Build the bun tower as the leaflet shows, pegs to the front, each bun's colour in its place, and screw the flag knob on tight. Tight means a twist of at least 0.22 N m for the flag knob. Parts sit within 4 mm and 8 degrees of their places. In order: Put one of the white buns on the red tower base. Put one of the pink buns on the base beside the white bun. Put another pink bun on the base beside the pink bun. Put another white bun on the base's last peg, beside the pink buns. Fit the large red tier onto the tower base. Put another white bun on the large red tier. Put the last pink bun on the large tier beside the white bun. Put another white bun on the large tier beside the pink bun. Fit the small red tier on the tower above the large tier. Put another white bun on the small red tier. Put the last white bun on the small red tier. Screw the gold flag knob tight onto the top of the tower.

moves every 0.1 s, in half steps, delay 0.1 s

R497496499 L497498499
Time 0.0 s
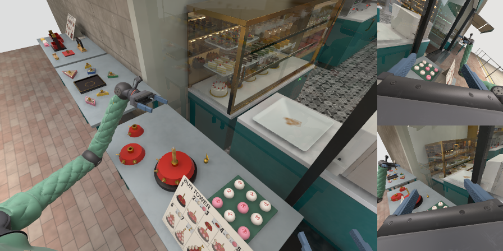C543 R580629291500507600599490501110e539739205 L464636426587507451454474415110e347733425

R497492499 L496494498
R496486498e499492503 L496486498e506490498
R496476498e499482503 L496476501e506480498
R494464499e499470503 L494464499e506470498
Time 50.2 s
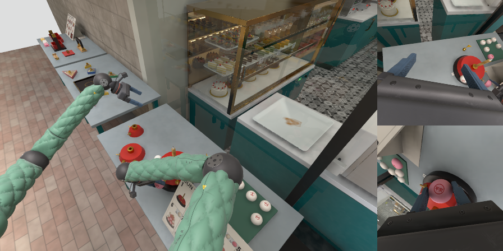C543 R458732381561578514421559515054e521622326 L429661475575564517523500403110e313683381

R516510521
R512508518
R510506515
hold
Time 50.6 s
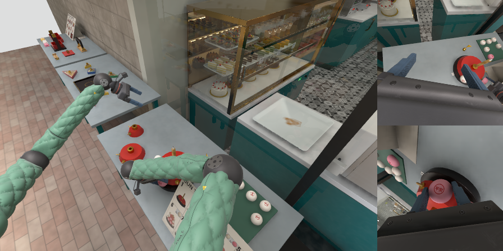C543 R461735385561578514421559515054e521624326 L429661475575564517523500403110e313683381

R503498501
hold
hold
R503498501500500500510
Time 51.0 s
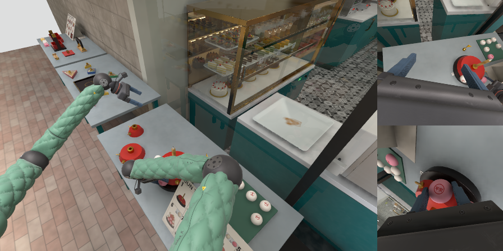C543 R461735386561578514421559515054e521624326 L429661475575564517523500403110e313683381

R503498501500500500508
hold
hold
hold
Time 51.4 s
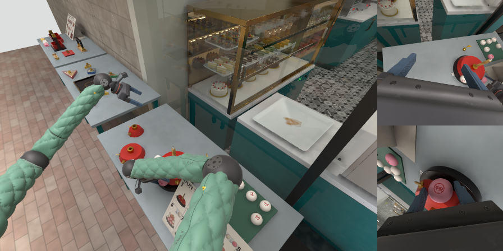C543 R462736386561578513421559515062e521624326 L429661475575564517523500403110e313683381

hold
hold
hold
L501496497
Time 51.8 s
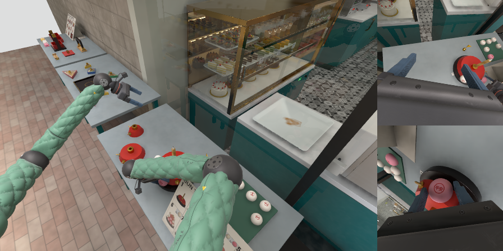C543 R462735386561578514421559515062e521624326 L429661475575564517523500403110e313683381

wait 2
R492488488
R484476479
R482464473501502502500
R485456467501506502500
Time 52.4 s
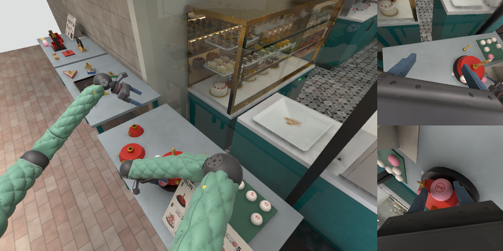C543 R459731383561578514421559516062e522621325 L429661475575564517523500403110e313683381

R493446464502510506500
R496434462501516512500
R507426460501520516500
R517422460502524518500
